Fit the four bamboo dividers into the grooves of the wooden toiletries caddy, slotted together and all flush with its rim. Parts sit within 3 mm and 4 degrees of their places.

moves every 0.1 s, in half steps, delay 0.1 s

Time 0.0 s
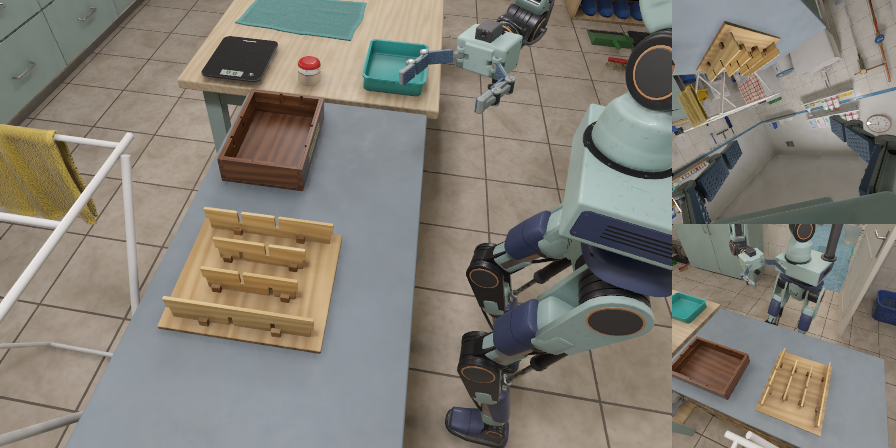C550 R544611414432509427572488431138e599519451

hold
B500499502
B500495508
B501489517
B501483526
B501479533
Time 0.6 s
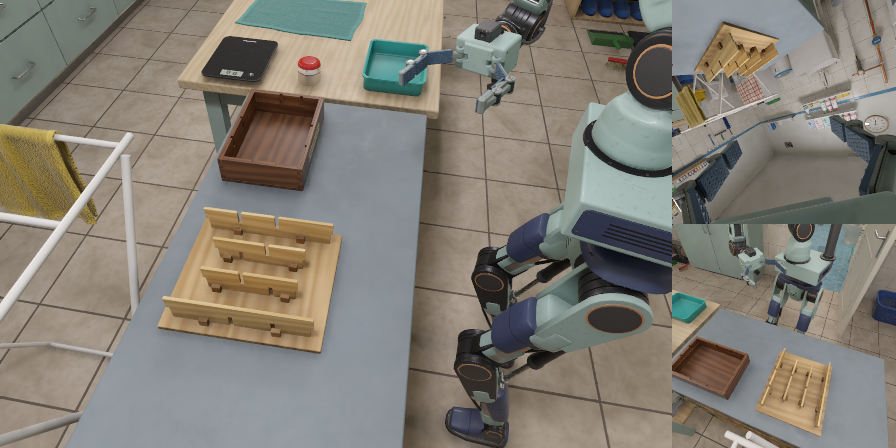C550 R545611414435509425574488434138e597519454

B501475539
B502471545
B503467551
B503466555
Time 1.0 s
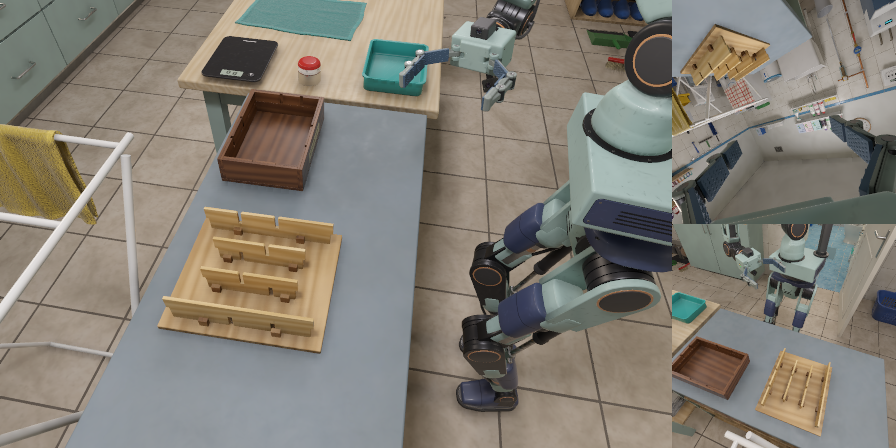C550 R546611414444509417582488444138e593519461

B503465557
B503464557
B503463557
B503465555
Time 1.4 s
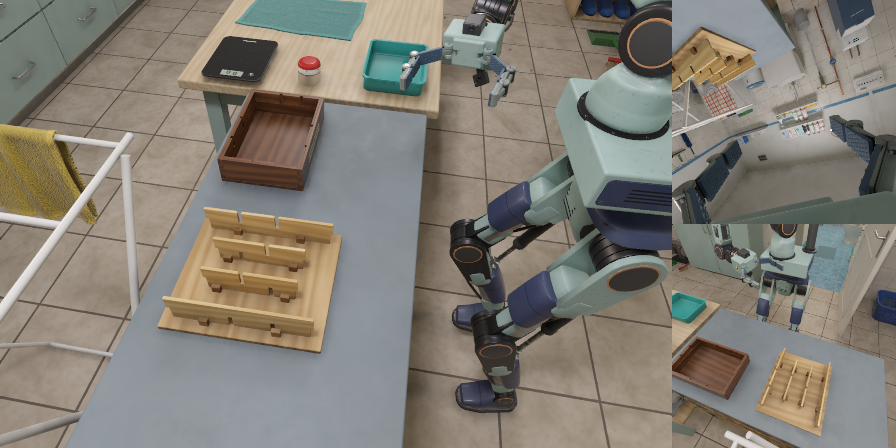C550 R548611414458509410589488457138e588519467

B503467553
B503469550
B502472544
B501476538
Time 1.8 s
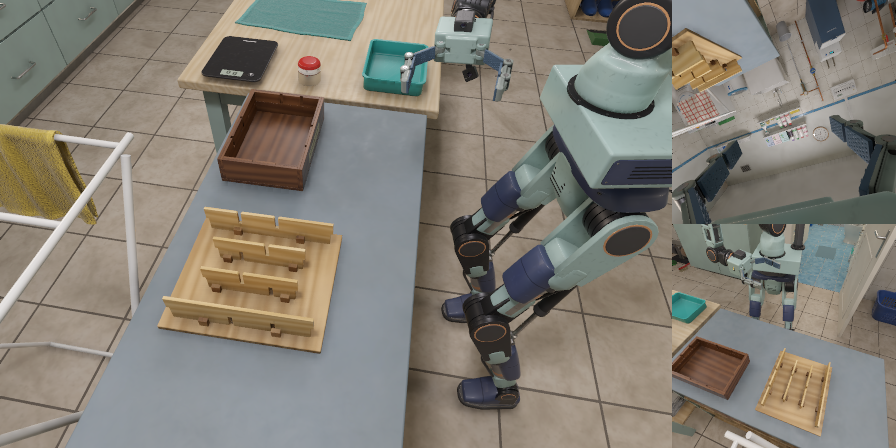C550 R550611415472509404595488472138e581519473

B501481530
B501486522
B501491515
B500496507
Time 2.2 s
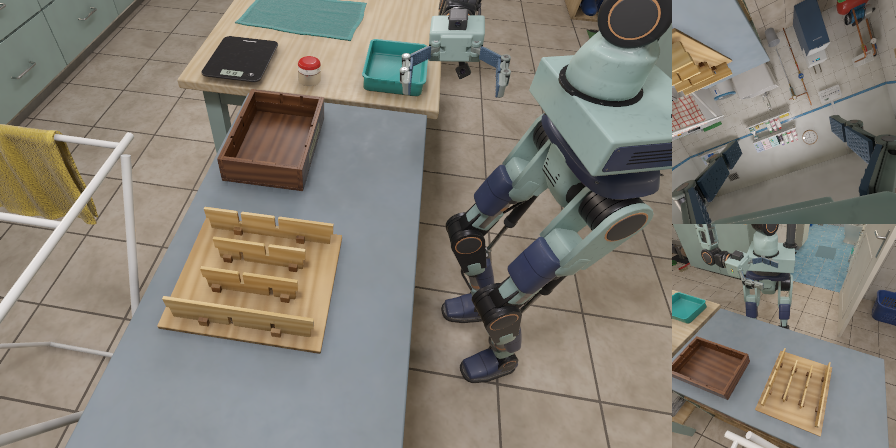C550 R551611416482509402597488481138e576519477

hold
hold
hold
hold
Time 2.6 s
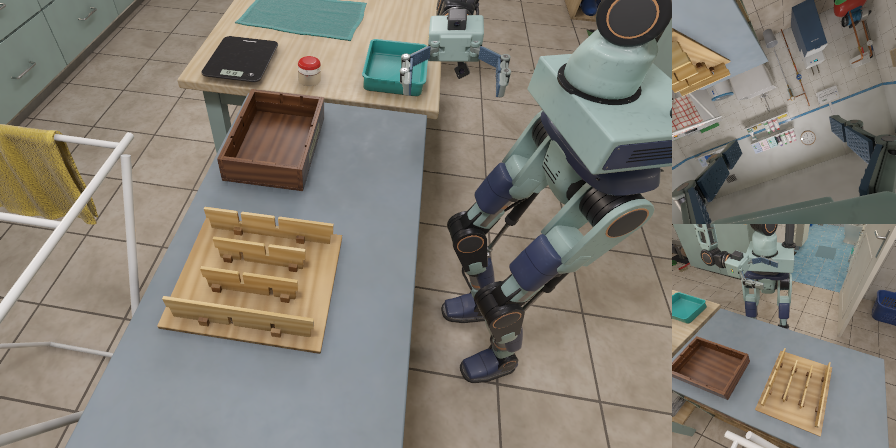C550 R551611416483509402598488482138e576519477

R501502498503496499460
R504508495505492498460
R508520491511480494460
R514532488519466491460
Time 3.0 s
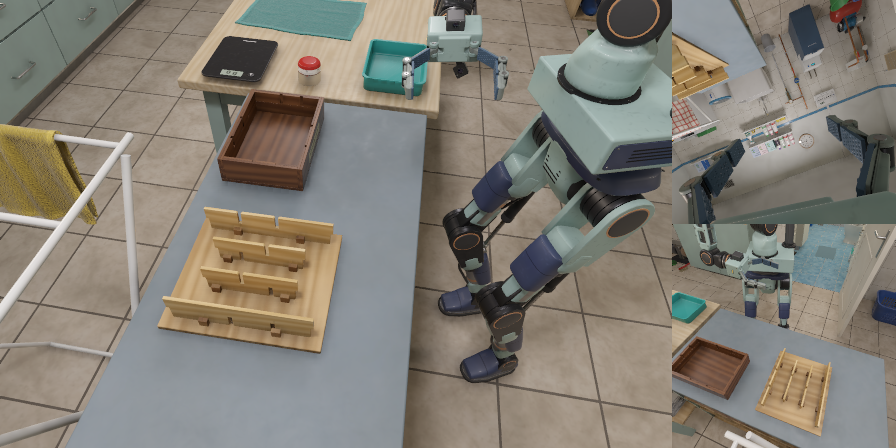C550 R552613415491513401598486489119e575519475

R517542490530452487460
R519546495540444487460
R512546507547442492460
R504542517551442498460
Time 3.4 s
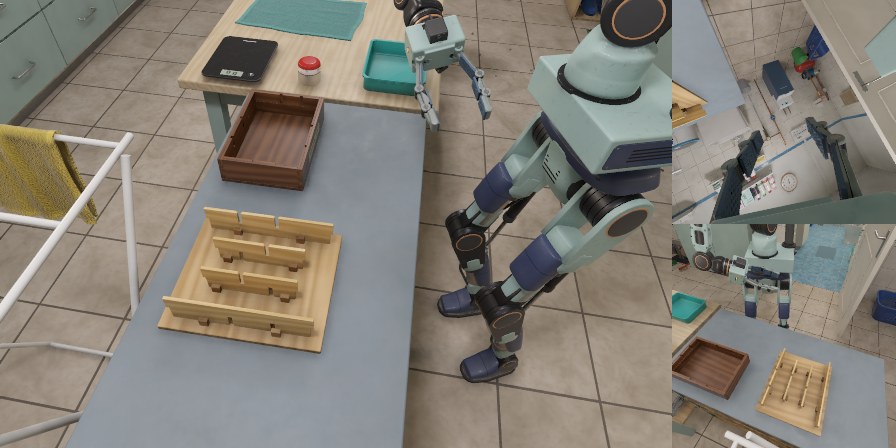C550 R555623415530539413594476522061e571518463

R488536528555444504469
R475528533555446508500
R460524537552448516500
R447522538549450523500
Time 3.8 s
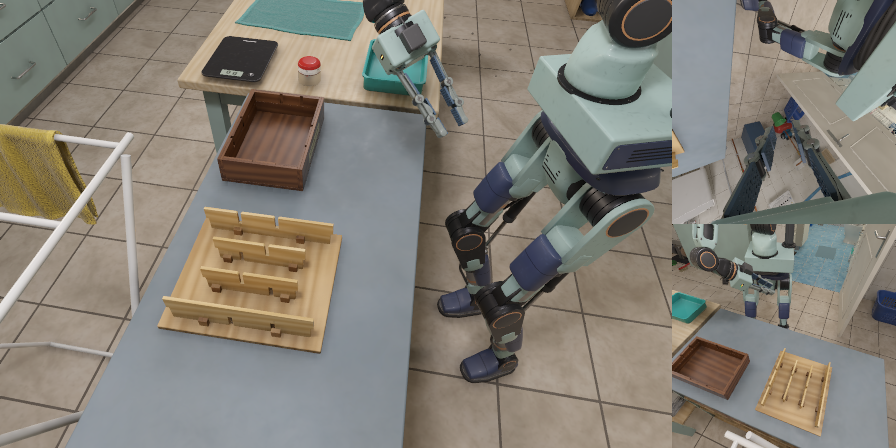C550 R550630422555569453582467547030e569517448

R433516535545454528500
R421514527541458531500
R412514519537460535500
R407514510532460537500
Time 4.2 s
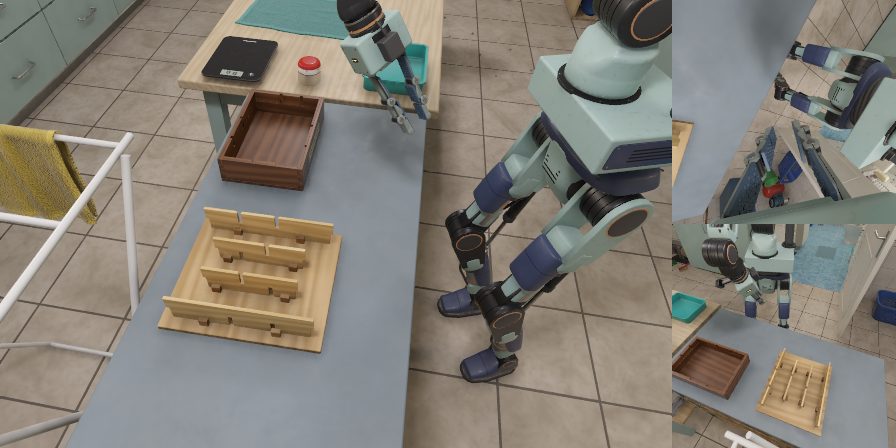C550 R535632428548587491573466560030e569517439

R402512500527462540500
R397514491522464540500
R398518480518464540500
R400522470513464540500
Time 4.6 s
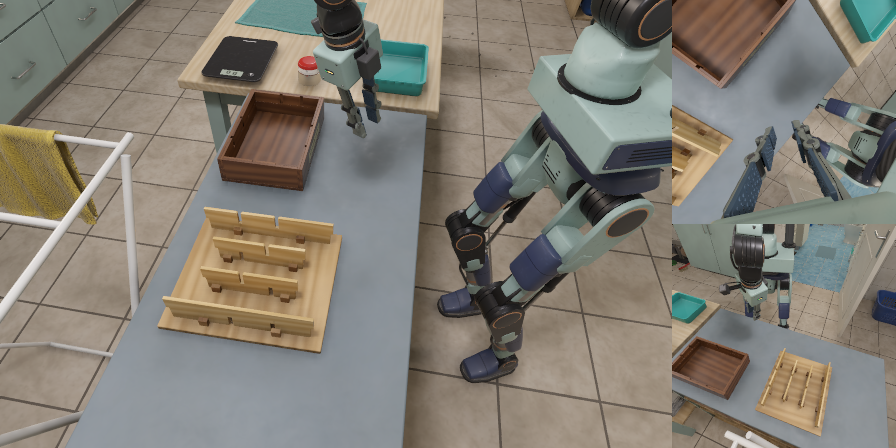C550 R510635427516597520561474575030e569518426

R400526460509464541500
R403530452505464539500
R409538442501464538500
R416542436498464536500
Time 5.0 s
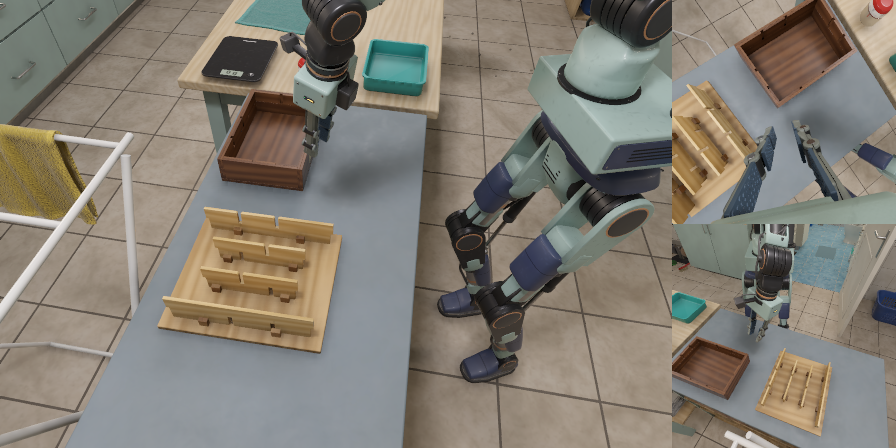C550 R489641416482595525545486588030e568522418

R424548429496464535500
R432552425493466532500
R449552435494470525500
R464544448494476519500
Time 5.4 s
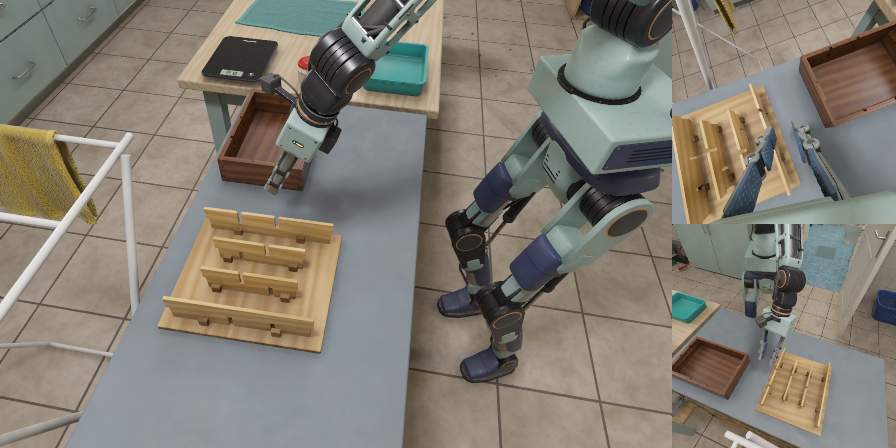C550 R473650400457589514524497597030e565529408

R481530468495484511500
R490518487498492506500
hold
R502504501499500502500
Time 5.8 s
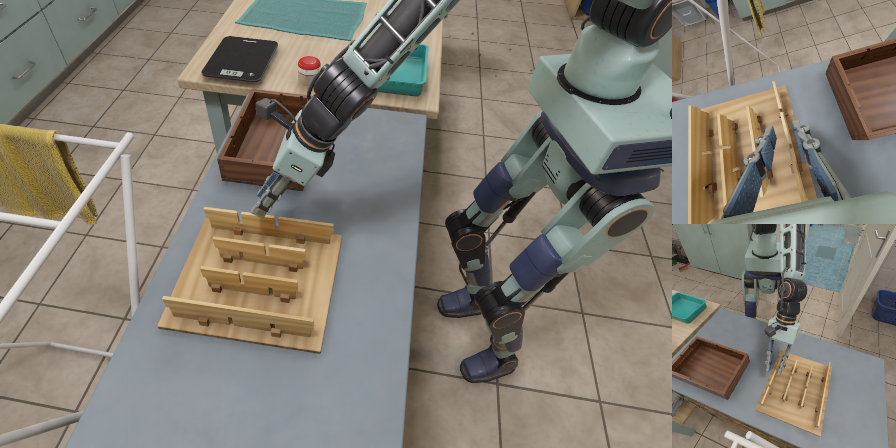C550 R470654395451587508516500599030e564532405

R502502501
hold
hold
hold
R497510503
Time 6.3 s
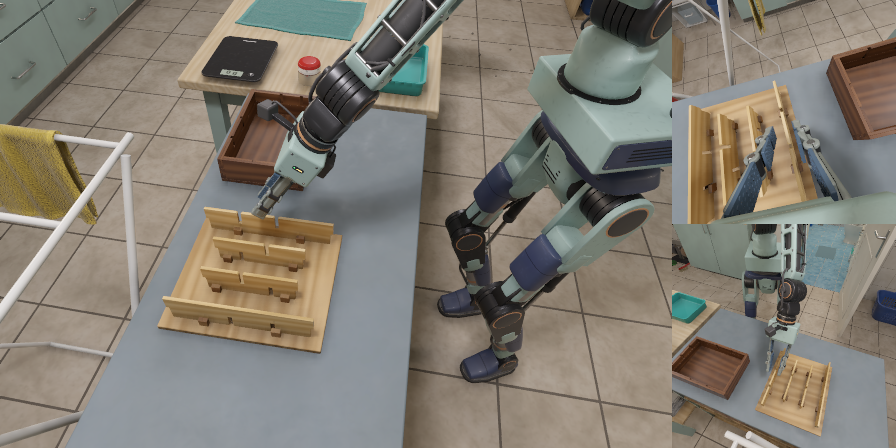C550 R471655395450586508516500599030e565532404

R493524506500498500500
R493540506
R495552502
R498554499
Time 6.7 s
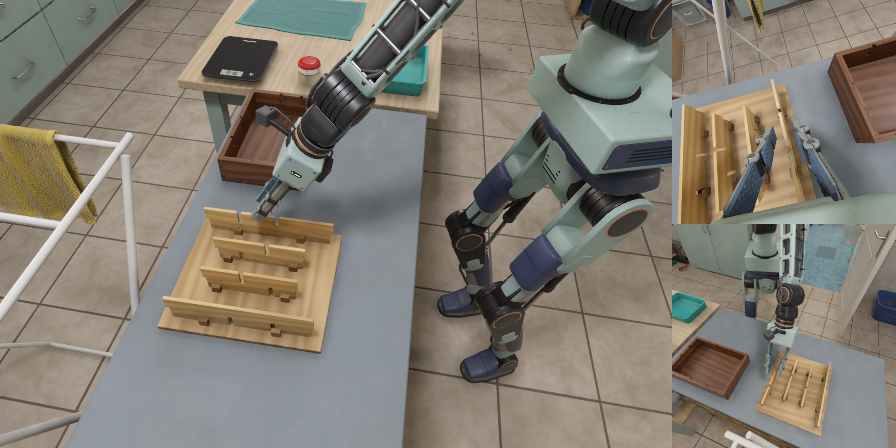C550 R469661397451587508516500599030e562538402

R500546500
R502532501
R500518500
hold
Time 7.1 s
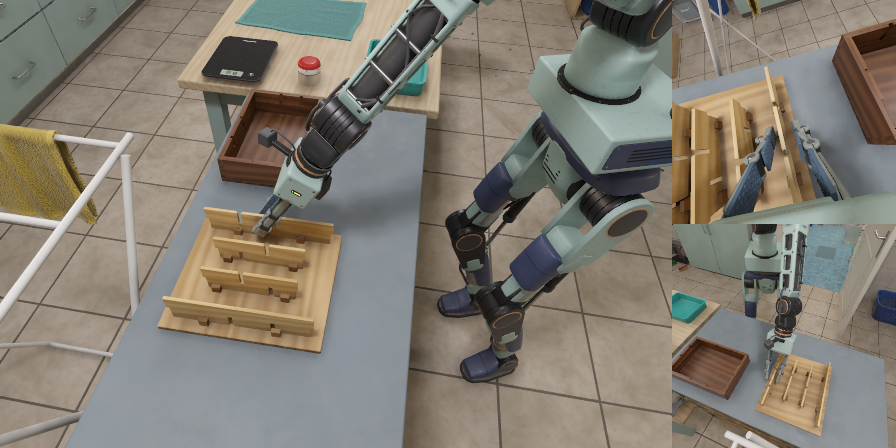C550 R469670396450587508516500599030e560543399

R500502500
hold
hold
R500500500500500500469
hold
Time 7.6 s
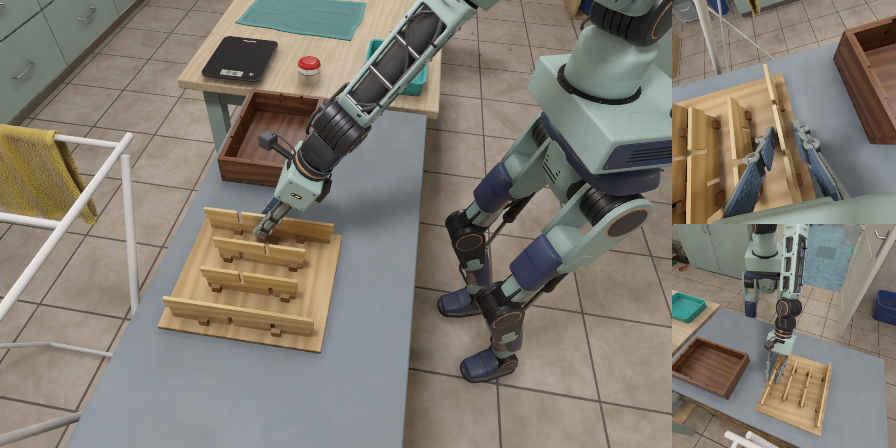C550 R469670396450586508516500599027e560544399

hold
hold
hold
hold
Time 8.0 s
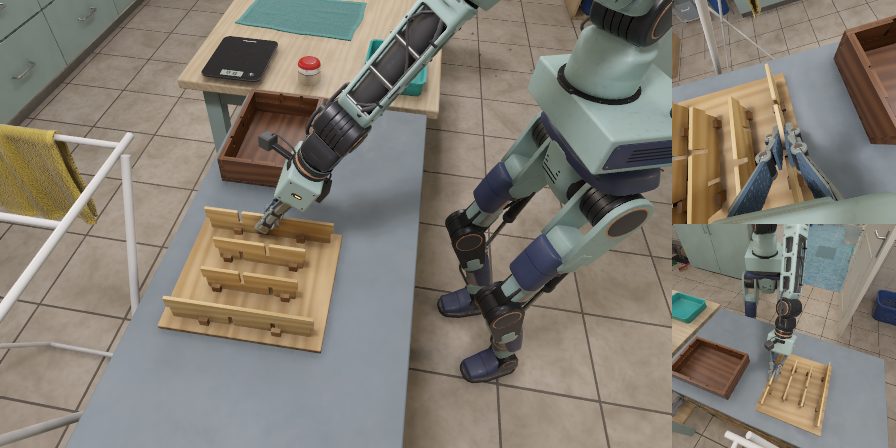C550 R469670396450586507516500599005e560543399

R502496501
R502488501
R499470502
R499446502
